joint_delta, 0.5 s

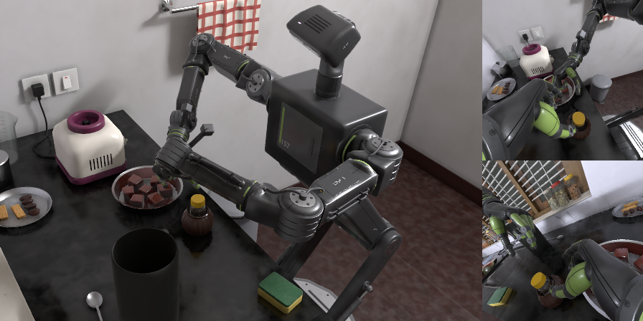R joints 32 92 -62 134 -93 -4 -122, 369 -179 971, 7 91 -40, 100 -8 0, 43, tips 15 7 125, 15 87 125, 6 44 74, -10 40 66, -22 39 59. L joints 93 14 -85 81 128 -69 -14, 391 -95 1043, -46 -3 -89, -7 100 0, 44, tips 16 -6 124, 15 -87 125, 7 -43 74, -10 -40 66, -21 -39 59. Torso joints 397. Camera 943 839 1870, -50 -64 -58, -81 58 6

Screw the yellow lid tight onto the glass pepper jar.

done
